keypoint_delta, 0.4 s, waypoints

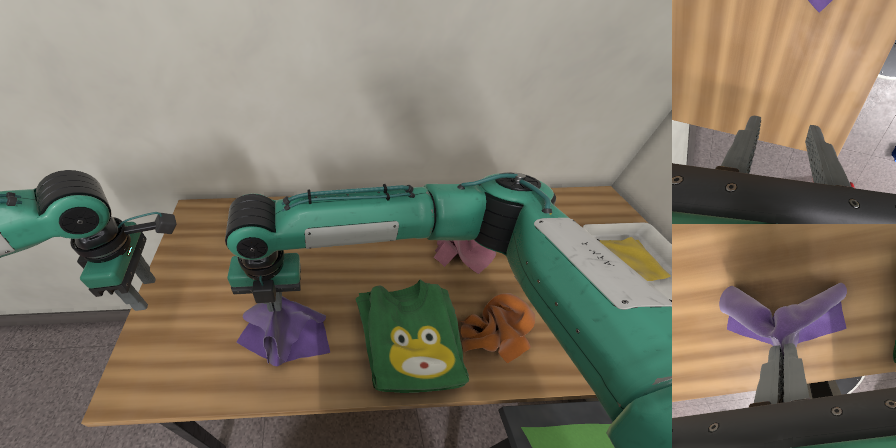R -114 534 309, 0 100 0, 100 0 6, 2. L -344 495 312, 1 100 -1, 15 -1 -99, 45. Base. Head -3 46. Camera 1433, 0 72 70, 100 0 0

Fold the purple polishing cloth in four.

R517442505496500499505500500 L500501500500499500501499500 B500499500
